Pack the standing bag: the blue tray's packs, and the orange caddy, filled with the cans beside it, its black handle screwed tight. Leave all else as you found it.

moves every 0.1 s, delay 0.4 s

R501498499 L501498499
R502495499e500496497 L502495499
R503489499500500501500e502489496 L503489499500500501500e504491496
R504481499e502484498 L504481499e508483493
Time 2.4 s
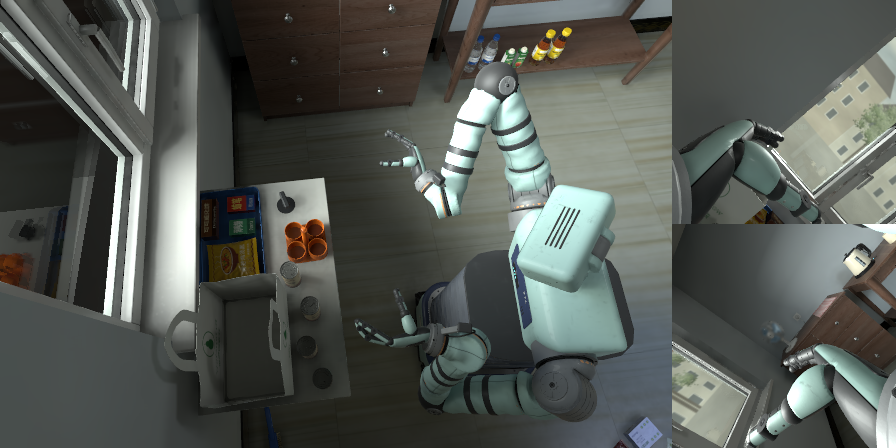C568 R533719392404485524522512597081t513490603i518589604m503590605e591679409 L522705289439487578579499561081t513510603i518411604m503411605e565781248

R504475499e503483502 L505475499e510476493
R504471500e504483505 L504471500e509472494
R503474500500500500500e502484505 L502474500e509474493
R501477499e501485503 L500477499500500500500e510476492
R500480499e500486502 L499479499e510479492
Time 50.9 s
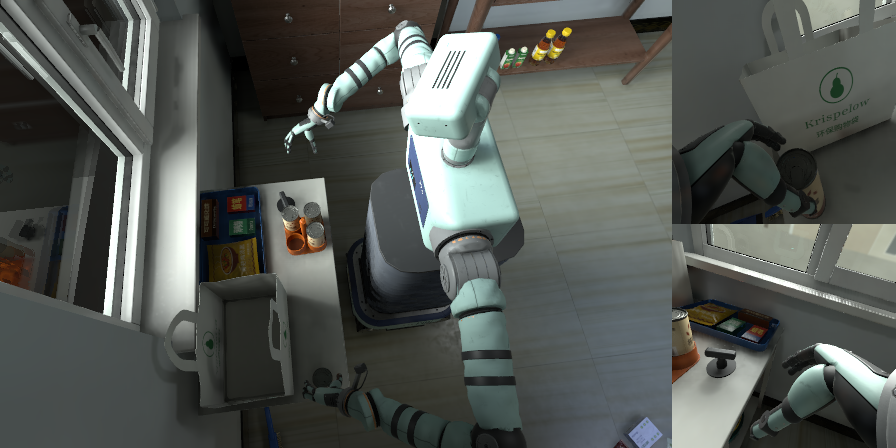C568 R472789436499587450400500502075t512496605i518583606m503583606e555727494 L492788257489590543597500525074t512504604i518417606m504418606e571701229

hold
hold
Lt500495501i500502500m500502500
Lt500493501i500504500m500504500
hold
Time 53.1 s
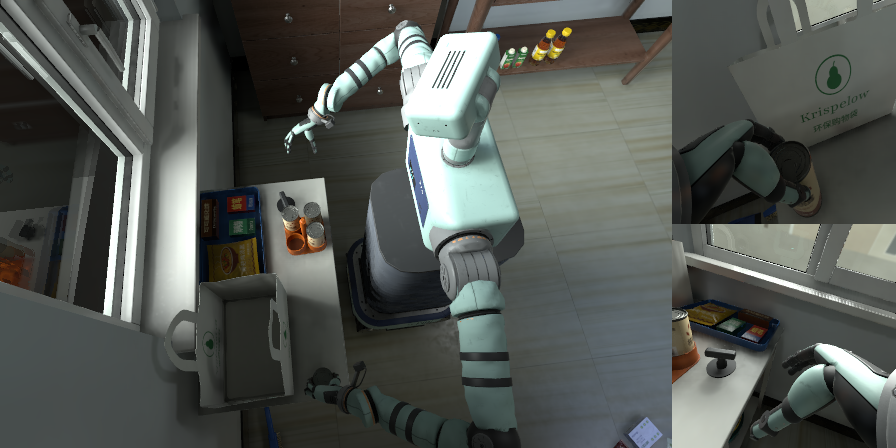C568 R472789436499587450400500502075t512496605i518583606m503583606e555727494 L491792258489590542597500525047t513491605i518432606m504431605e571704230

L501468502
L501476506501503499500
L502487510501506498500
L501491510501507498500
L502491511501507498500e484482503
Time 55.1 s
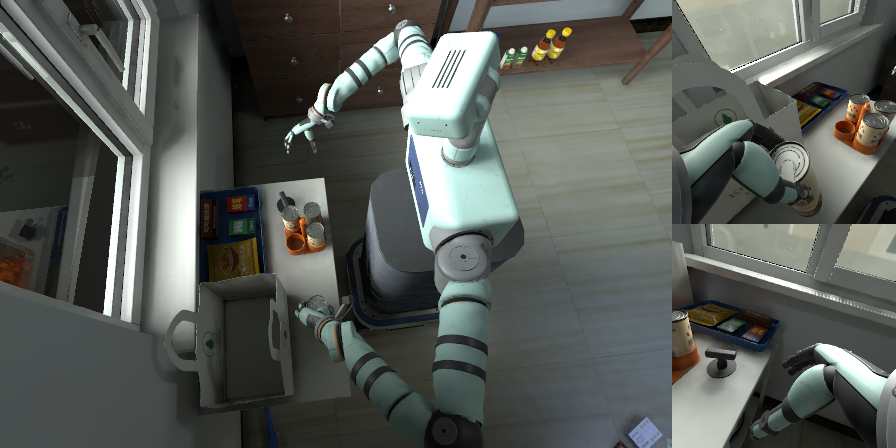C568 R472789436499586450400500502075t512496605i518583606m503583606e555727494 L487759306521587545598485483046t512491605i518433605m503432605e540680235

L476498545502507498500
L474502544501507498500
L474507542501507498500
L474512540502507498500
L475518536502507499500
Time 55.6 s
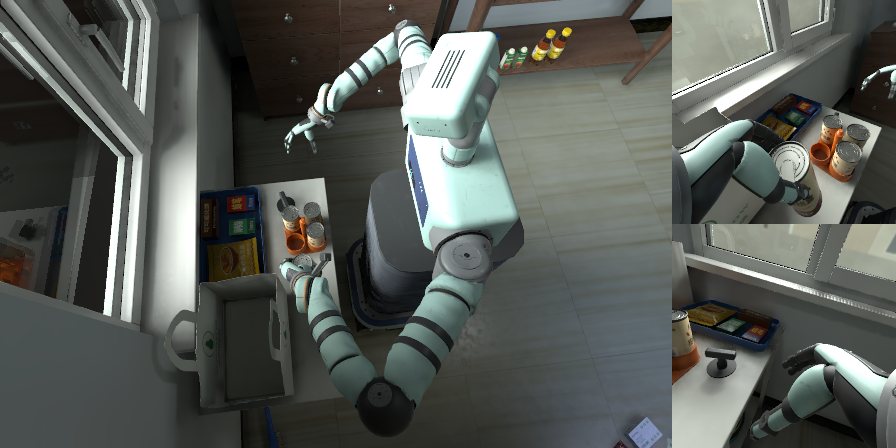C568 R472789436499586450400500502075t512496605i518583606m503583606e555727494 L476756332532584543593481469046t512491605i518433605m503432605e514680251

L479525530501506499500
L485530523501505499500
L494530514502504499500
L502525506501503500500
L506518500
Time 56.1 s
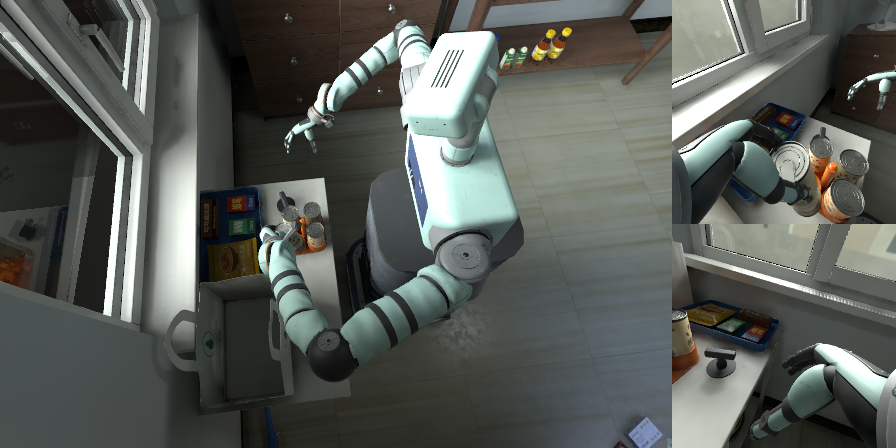C568 R472789436499586450400500502075t512496605i518583606m503583606e555727495 L462763355542582539586477455046t512491605i518433605m503432605e497693270

L506511498
hold
hold
hold
L501498499
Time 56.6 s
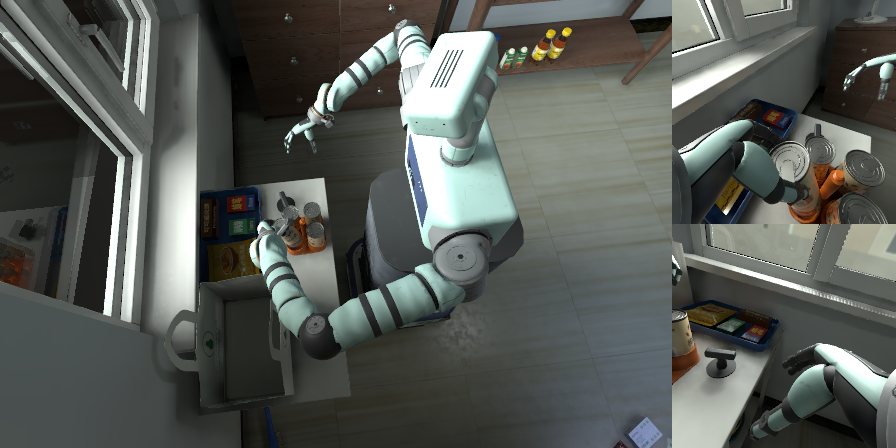C568 R472789436499586450400500502075t512496605i518583606m503583606e555727494 L461777361546581537583476449046t512491605i518433605m503432605e495705275

hold
L501498498
hold
L502498498
hold
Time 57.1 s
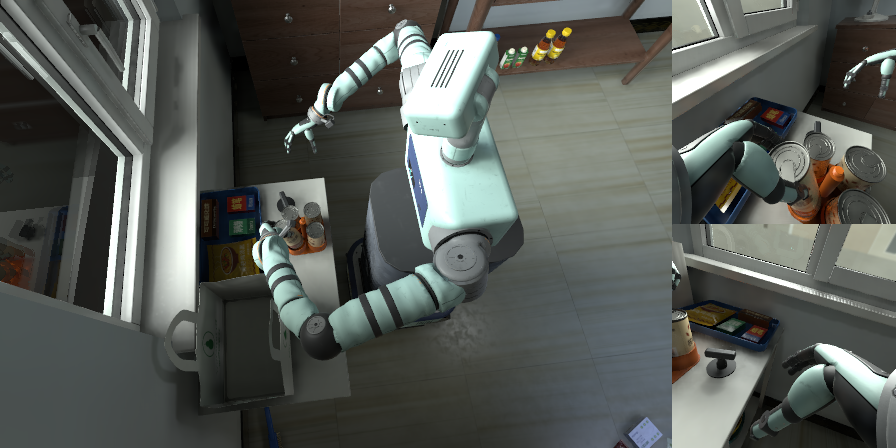C568 R472789436499586450400500502075t512496605i518583606m503583606e555727495 L461778361546581537583476450046t512491605i518433605m503432605e495705275

L501498499
hold
L502501500
L503506502499501499500
L502507502
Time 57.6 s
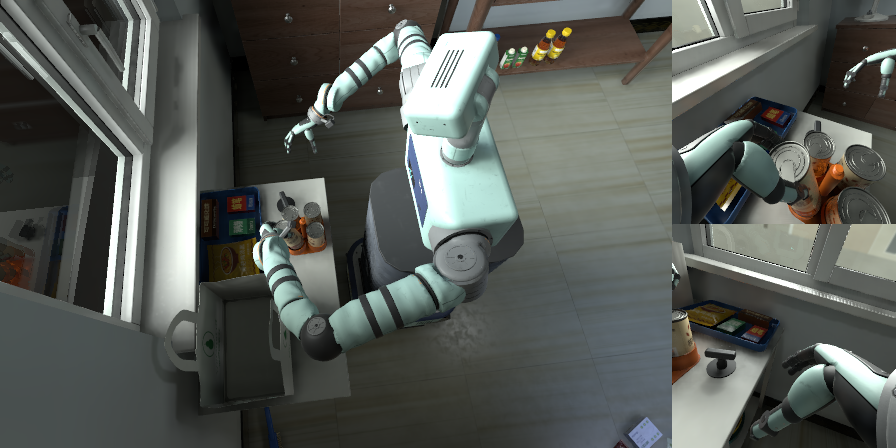C568 R472789436499586450400500502075t512496605i518583606m503583606e555727495 L462778360546581537583476450046t512491605i518433605m503432605e495705275

L500505500500500500500
L499502499500500501500
L499499499500500502500t504468492
L500499499500499505500e498493502
L505499499500499508500
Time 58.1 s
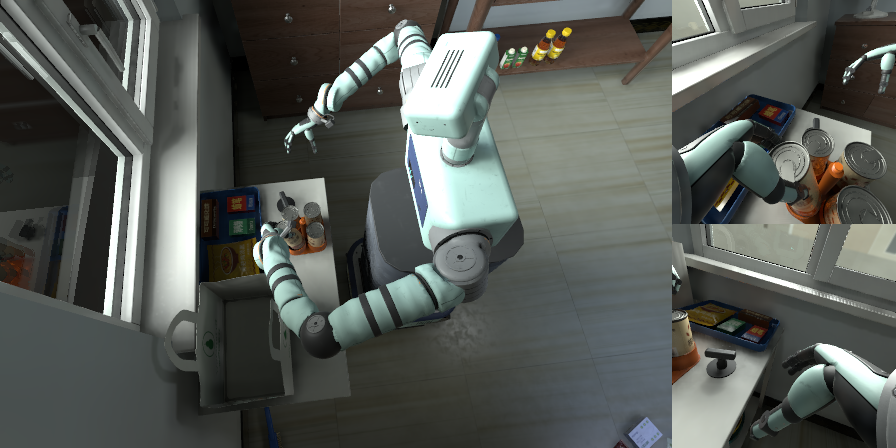C568 R472789436499586450400500502075t512496605i518583606m503583606e555727495 L462781361547580536582475449046t512491605i518433605m503432605e495707276

L510499498500500511500e499488498
L517501499500501513500e506506488
L517503500501501513500e513525481
L512507499501500511500e514531485
L508511499501500507500e510526492
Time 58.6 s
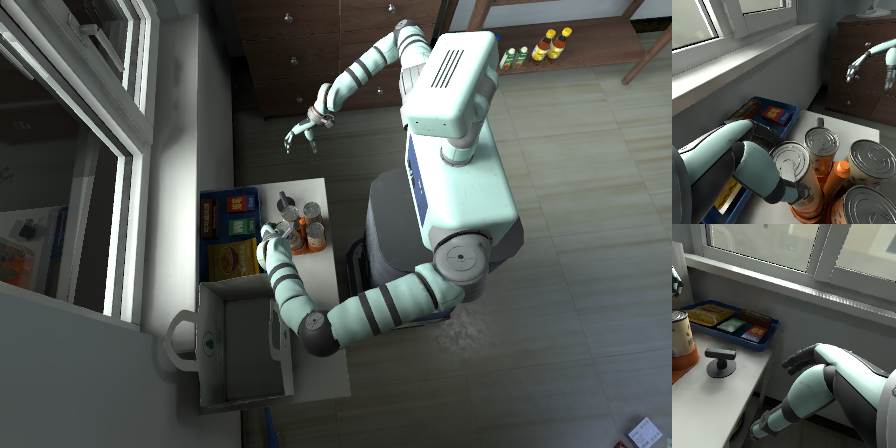C568 R472789436499586450400500502075t512496605i518583606m503583606e555727494 L462782361539585536585483450046t513491605i517433605m503433605e494703276

L504512500e505518499
L502511499e502511502
L501507499e501506502
L502504499e500504502
Le500501501
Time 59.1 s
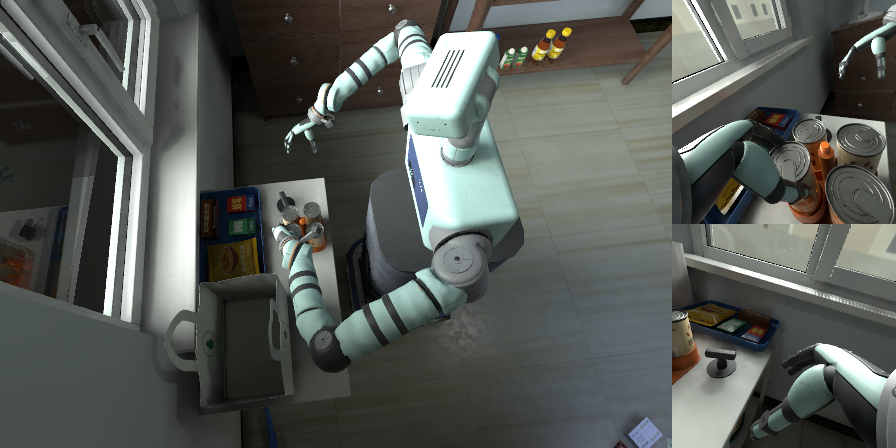C568 R472789436499586450400500502075t512496605i518583606m503583606e555727495 L468787361523590537586499449046t513491605i517433605m503433605e500716270

hold
hold
hold
L501499500t500483498i500511499m500507499
Lt500499500i500500501m500501500
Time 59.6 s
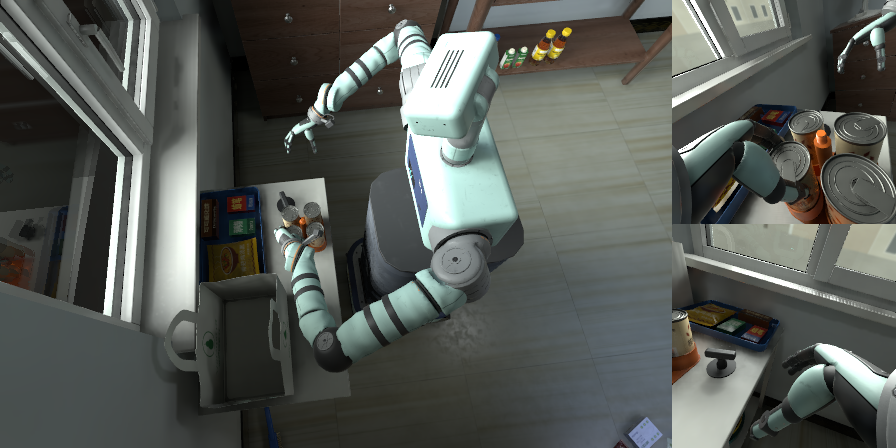C568 R472789436499586450400500502075t512496605i518583606m503583606e555727495 L468791361523590537586499449046t513491605i518433605m503433605e501718270

L501499499t500501500i500499500m500499500
Lt500501500i500498500m500498500
Lt500501500i500498500m500498500
Lt500502500i500497500m500497500
Lt500508500i500492500m500492500
Lt500511499i500488499m500487500
Li500490500
Lt500505500
Li500498500
hold
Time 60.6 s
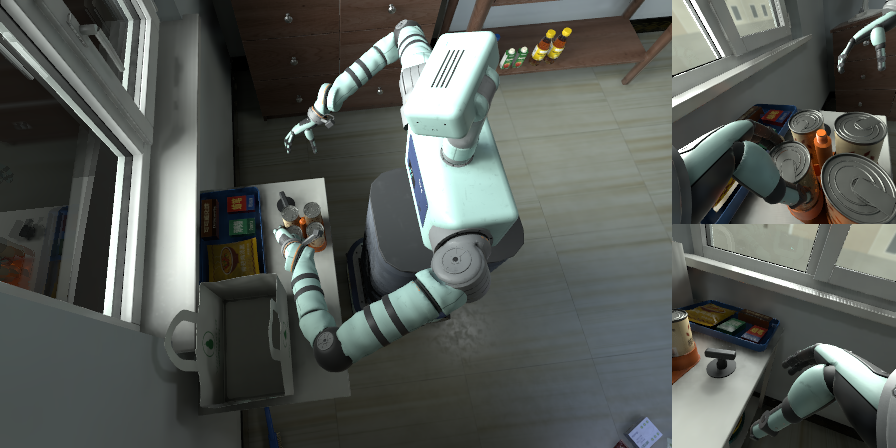C568 R472789436499586450400500502075t512496605i518583606m503583606e555727495 L468791361523590537586499449060t513498605i518425606m503426605e501718270

L500493498
L499484496
L497477499499501501500
L495475505498504502500
L491477516497507504500
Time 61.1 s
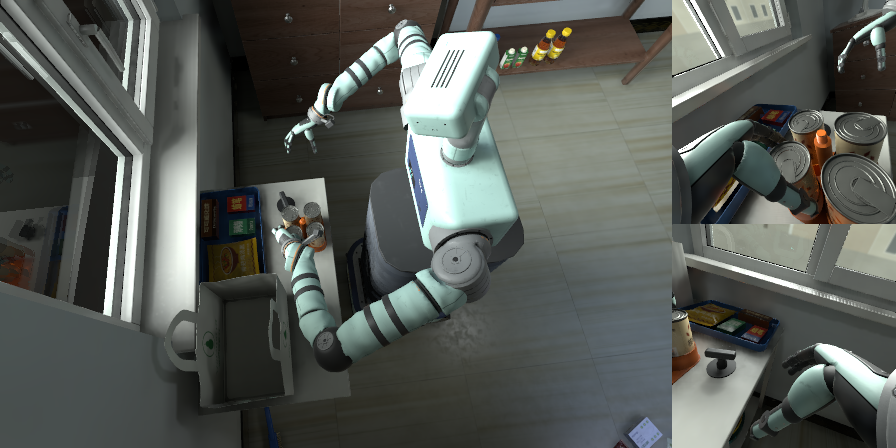C568 R472789436499586450400500502075t512496605i518583606m503583606e555727495 L468791361523590537586499449076t513505605i518417605m503417605e500717270

L486479531495511507500e478468539
L485483542493513508500e477467553
L487488545492514508500
L491493544493514509500
L495496540493514509500
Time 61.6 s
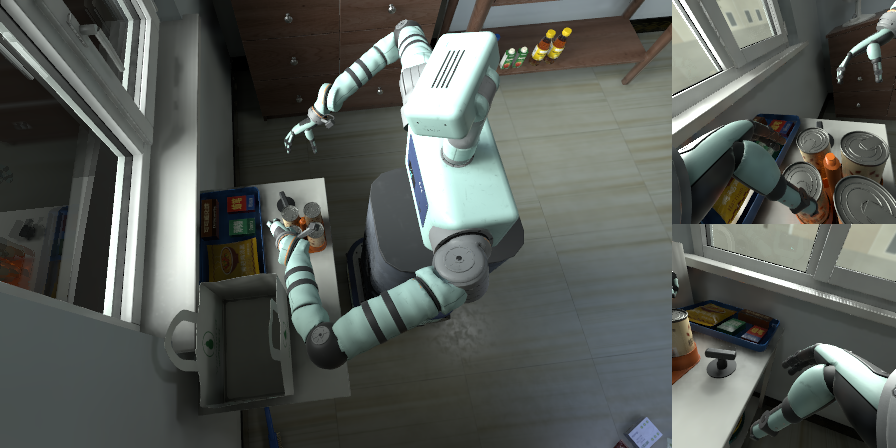C568 R472789436499586450400500502075t512496605i518583606m503583606e555727494 L464779365521592532582501442075t513505605i518417605m503417605e494704278

L498499535493514509500
L500502531493514509500
L501509524494514508500
L502518517494513508500
L502525510495510507500
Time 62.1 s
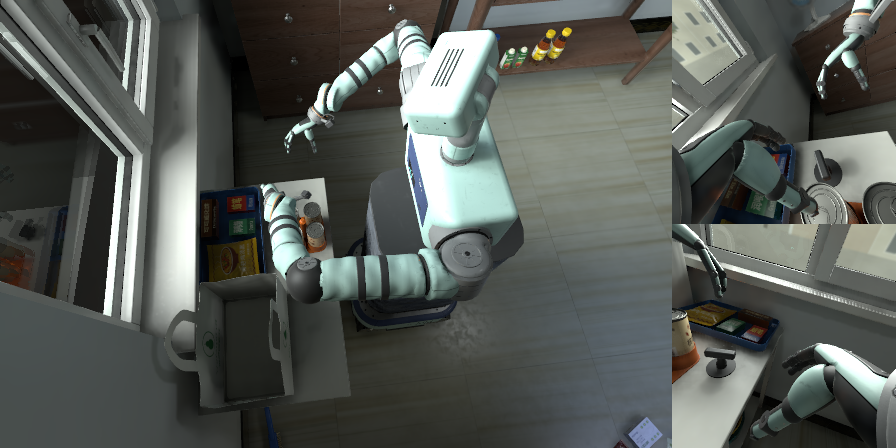C568 R472789436499586450400500502075t512496605i518583606m503583606e555727494 L457776388513598513563502422075t513505605i518417605m503417605e488693308

L501528504497506504500
L502525500499503502500e504522509
L502517499
L501509499500500501500
L501503499
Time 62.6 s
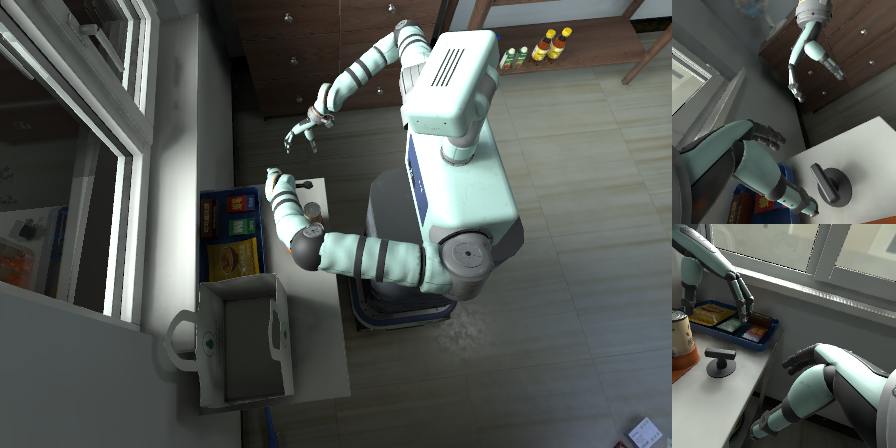C568 R472789436499586450400500502075t512496605i518583606m503583606e555727494 L457786399501600501543500410075t513505605i518417605m503417605e490704320

hold
hold
L502507499500502501500
L503516498500503501500
L503521498501502500500
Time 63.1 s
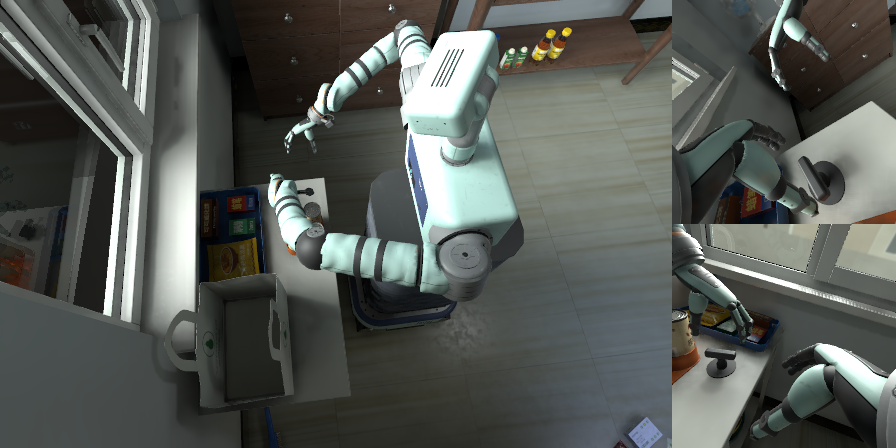C568 R472789436499586450400500502075t512496605i518583606m503583606e555727494 L457793399500600500542500409075t513505605i518417605m503417605e491708322

L502521499
L501516499
L501510500
L502504500
L501500499
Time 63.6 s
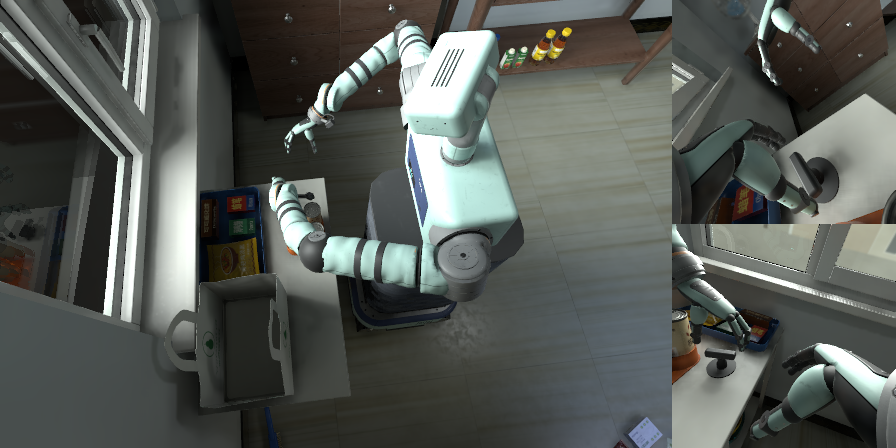C568 R472789436499586450400500502075t512496605i518583606m503583606e555727494 L458801398500600500539500408075t513505605i518417605m503417605e493718322

hold
hold
Rt500496499i500504499m501504499 Lt500498500i500503500m500503500
Lt500496500i500505500m500505500
Rm500504500 Li500505500m500505500
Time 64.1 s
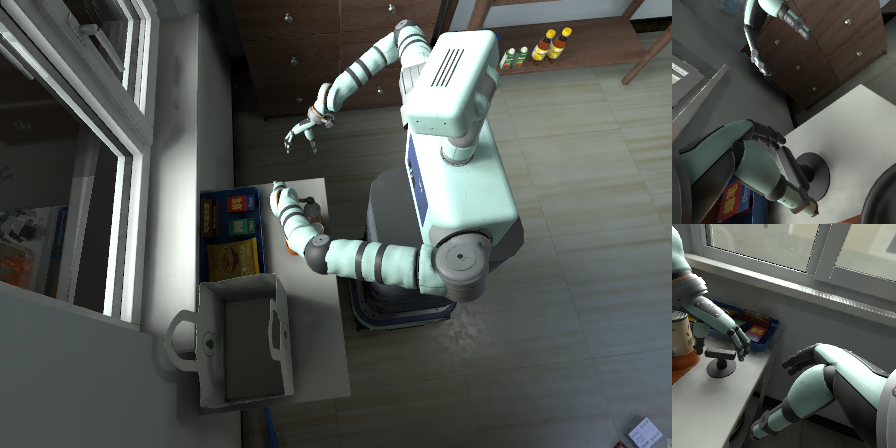C568 R472789436499586450400500502075t512496605i518583606m503583606e555727494 L457805399500600500539500408075t513505605i518417605m503417605e495721322

Lt500496500i500505500m500505500
Lt500497500i500505500m500505500
Lt500496500i500505500m500505500
Li500505500m500505500
Lt500501500i499500500m500505500
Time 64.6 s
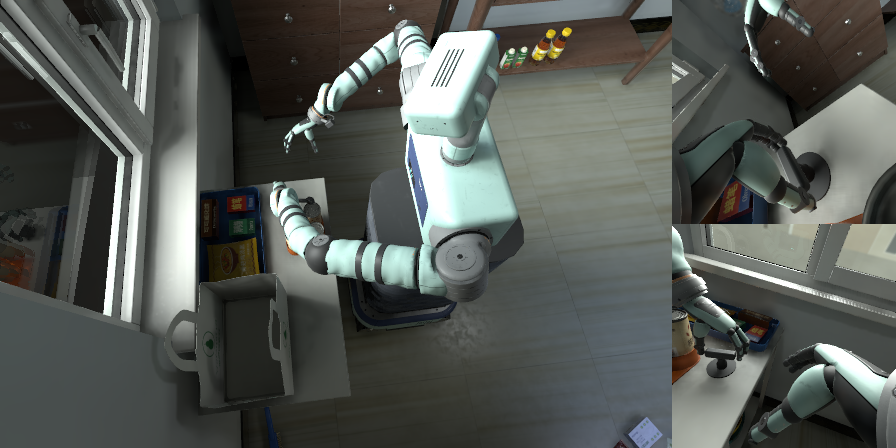C568 R472789436499586450400500502081t512492604i518587605m503587605e555727494 L457805399500600500539500408066t513501605i518423605m503422605e495721323

Lt499500500i500501500m501500500
Lt500487500i500507500m500503500
Lt501473498i500516499m500506499
Lt502466495i500521497m500510498
L502497499t502468496m500511498
R500499495499497499500 L502489499t502468495i499523497m500513498
